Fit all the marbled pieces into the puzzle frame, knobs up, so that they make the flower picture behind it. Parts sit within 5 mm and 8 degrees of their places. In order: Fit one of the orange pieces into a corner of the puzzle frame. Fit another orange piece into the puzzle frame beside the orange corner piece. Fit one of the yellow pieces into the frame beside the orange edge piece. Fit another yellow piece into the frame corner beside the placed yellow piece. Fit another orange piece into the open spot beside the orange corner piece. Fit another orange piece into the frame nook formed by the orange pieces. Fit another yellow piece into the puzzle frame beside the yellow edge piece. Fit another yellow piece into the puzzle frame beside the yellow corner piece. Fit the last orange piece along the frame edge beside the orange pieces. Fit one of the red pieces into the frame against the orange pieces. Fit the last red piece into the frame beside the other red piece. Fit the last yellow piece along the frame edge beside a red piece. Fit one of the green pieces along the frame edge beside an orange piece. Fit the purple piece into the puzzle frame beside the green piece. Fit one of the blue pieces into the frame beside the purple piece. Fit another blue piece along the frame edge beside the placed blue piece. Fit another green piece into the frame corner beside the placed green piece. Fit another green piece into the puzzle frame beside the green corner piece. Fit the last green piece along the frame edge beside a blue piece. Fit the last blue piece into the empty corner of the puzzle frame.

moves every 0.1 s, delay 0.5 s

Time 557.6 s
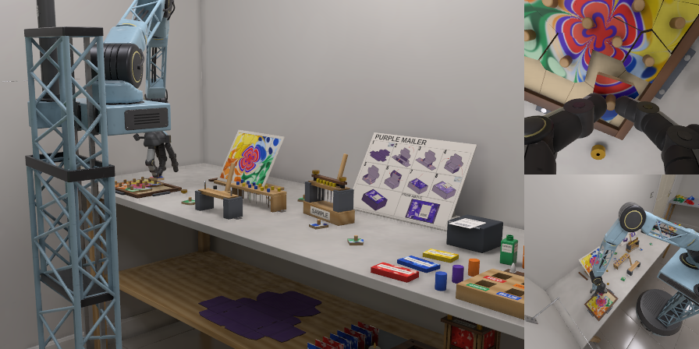C511 R389631917500600500540500592007t500483676i530597675m500513678r470595676e403464856

hold
hold
hold
R499500500
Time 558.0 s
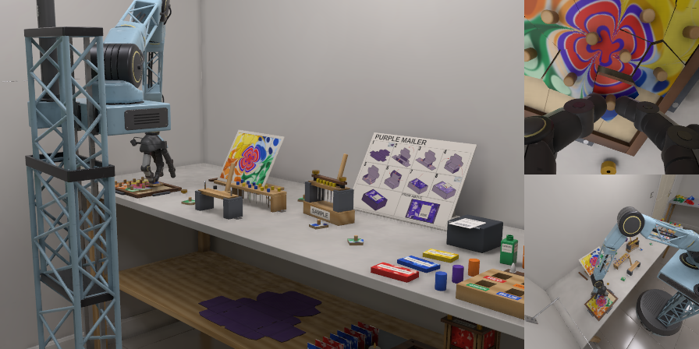C511 R386637916500600500543500590007t500483676i530595676m500513678r470595676e400468858

R499502500
R499504500
R500505500
R499505500
R498505500
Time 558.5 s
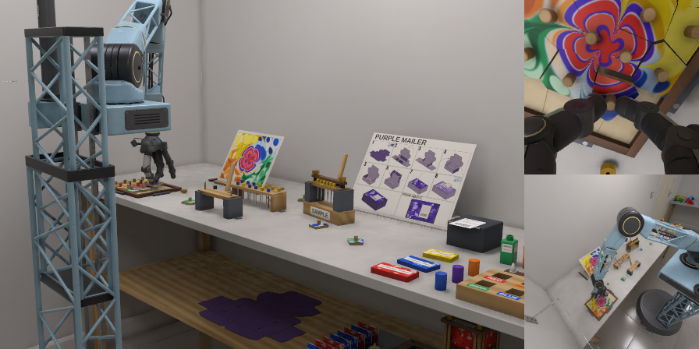C511 R387637916500600500543500590007t500483676i530595676m500513678r470595676e401468858

R498505500
R498504500
R498502500
hold
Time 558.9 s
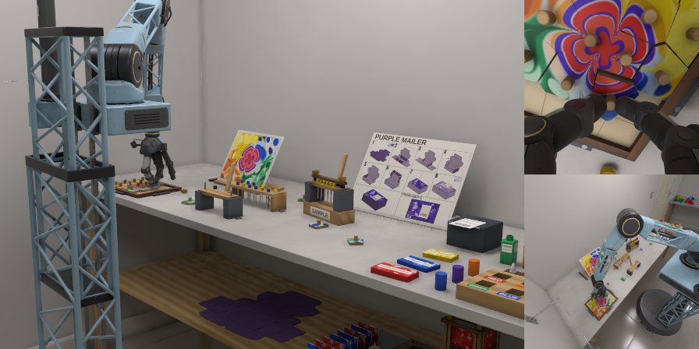C511 R386639916500600500543500590007t500483676i530595676m500513678r470595676e400469859

hold
hold
R500501500t500504499m500494498
Rt500501500m500499500
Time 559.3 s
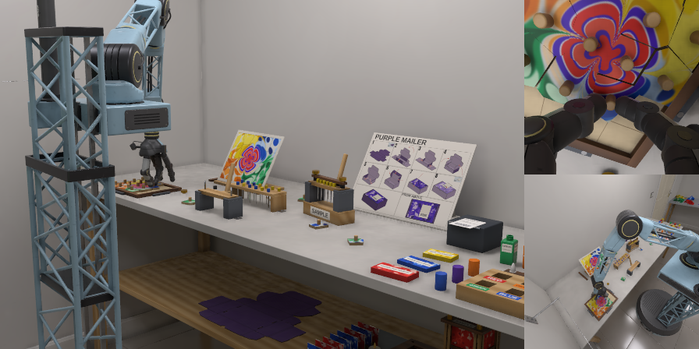C511 R385640916500600500543500590007t500483676i530595676m500513678r470595676e400471859

Rt500499500m500501500
Rt500499500
R500500500t500499500m500501500
R500498500t500498500m500501500
R500493500t500494500i500502499m500505500r500502499
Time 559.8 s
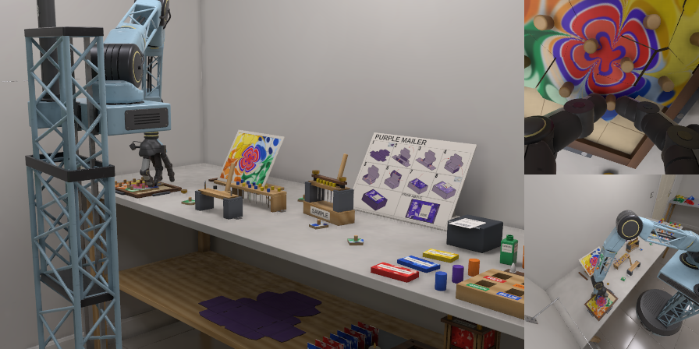C511 R385640916500600500543500590007t500483676i530595676m500513678r470595676e399471860

R501486499500501500500t500490500i500515492m500510500r500515492
R506473497500503500500t500490500i500517491m500511500r500517491
R514464495500506500500t500494500i500516490m500507500r500516490
R528464491500512500500t500498500i500515489r500514490
R541473485500518500500i500512491r500512491
R554485481500524500500i500508493r500509493
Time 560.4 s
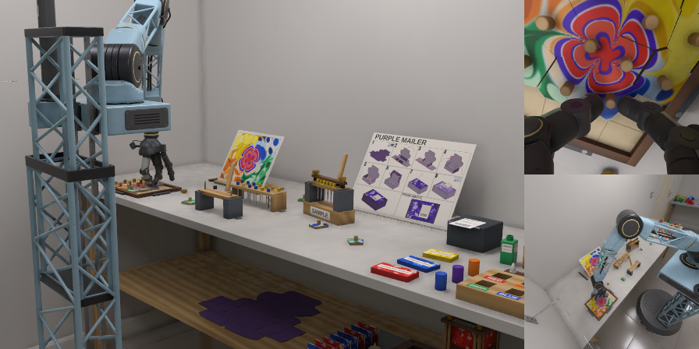C511 R385639916500600500543500590016t500478676i530597675m500517678r470596676e399470859

R562494478499528500500
R566499476499529501500i500503497
R568500476500530501500i500503497
R568500476500530500500i500503497r500501499
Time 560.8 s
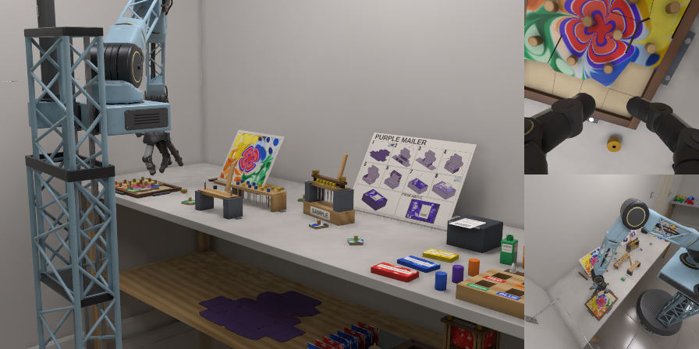C511 R393626914500600500554500584031t500471676i530619662m500526678r470618663e402460854

R568500475500530500500i500503497
R567500476500530500500i500503497e534499487
R568500476500530500500i500503497e534500487
R567500476499530500500e532501487
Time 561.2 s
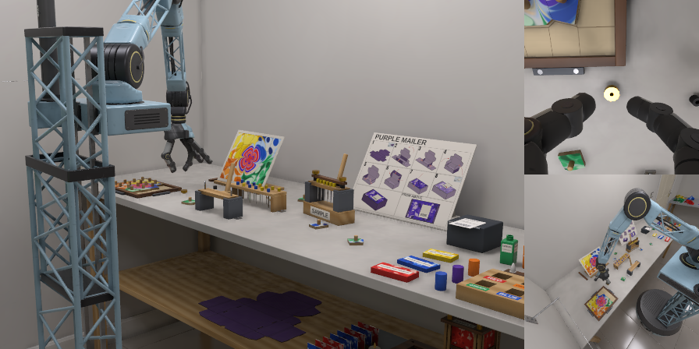C511 R418623905499600500582500558032t500471676i530621661m500526678r470624658e413454849

R567499476499530499500i500503497e531502488
R567500476500530499500e530504488
R567500475500530499500
R567501475500530500500
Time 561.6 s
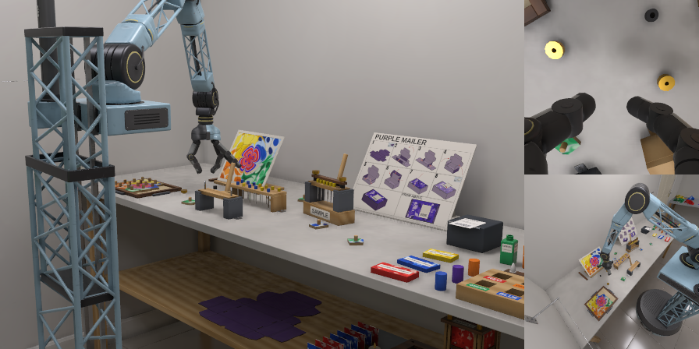C511 R445623896499600500598501518032t500471676i530618662m500526678r470625657e427452844

R566501477500529500500
R562506478500527500500
R554512481500524499500i500506495
R541522485500519499500
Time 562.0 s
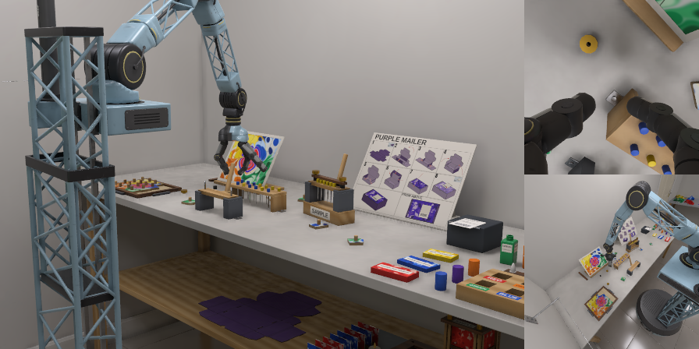C511 R472623886500600500597500476032t500471676i530616664m500526678r470625657e440453838

R527528491500513499500i500505496
R514526494i500505496
R505518498500502499500i500505496
Ri500505496
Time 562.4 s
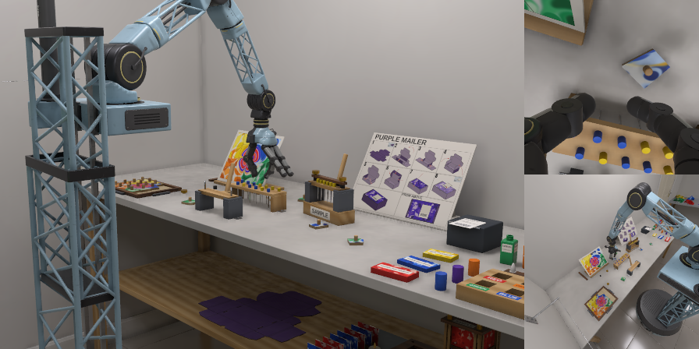C511 R498625877499600500580501439032t500471676i530616665m500526678r470625657e452457834

hold
R500500500
Ri500502498
hold
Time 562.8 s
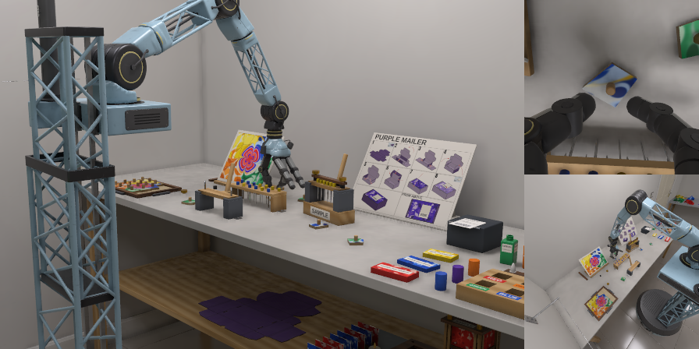C511 R509635874500600499569500428032t500471676i530621661m500526678r470625657e460467835

R500501500t500504500i500502498m500496500
R499503501t500505500m500494500
R499508501t500505500
R499513501t500505500m500494500
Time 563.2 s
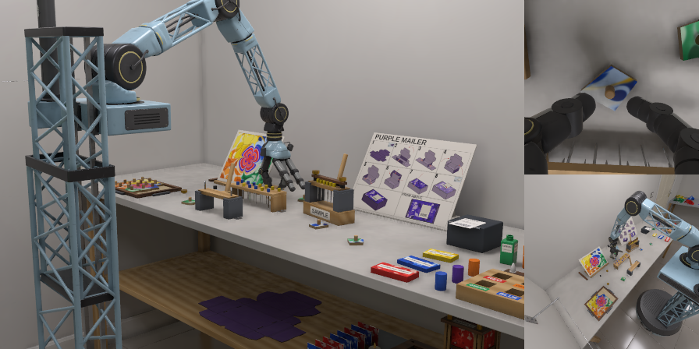C511 R509636873500600500569500427032t500471676i530623659m500526678r470625657e460469836

R500514500t500505500m500494500
R500510500t500505500m500494500
R501505500501500500500t500505500m500494500
Rt500505500m500494500
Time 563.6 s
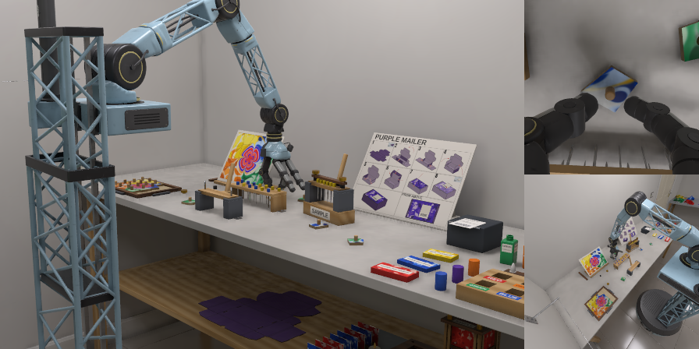C511 R509637874500600500569500427024t500475676i530622659m500522678r470625657e460469836

R500501499t500505500m500494500
Rt500502499i500502498m500496498r500499501
Rt500505498i500499500m500492496r500496504
Rt500508496i500495504m500488494r500493506
